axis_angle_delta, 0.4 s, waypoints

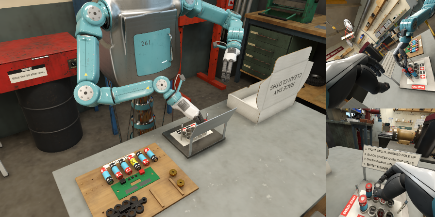R 451 -10 959, 8 56 -82, 99 -15 0, 7, tips 16 31 124, 17 61 126, 6 45 63. L 415 165 1084, 24 -31 -92, -56 73 -39, 30, tips 15 -24 124, 24 -69 125, 6 -69 125. Base. Camera 994 -622 1557, -66 51 -55, 61 79 0

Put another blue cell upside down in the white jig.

right position: 0.0 0.0 -1.4; gripper: 0.0; thumb: 0.2 1.9 -0.7; index: 0.2 -2.0 -0.8; middle: 0.0 0.0 0.0
left gripper: 3.0; thumb: 0.0 0.0 -0.1; index: 0.0 0.0 0.0; middle: 0.0 0.0 0.0
base: 0.0 0.0 0.0
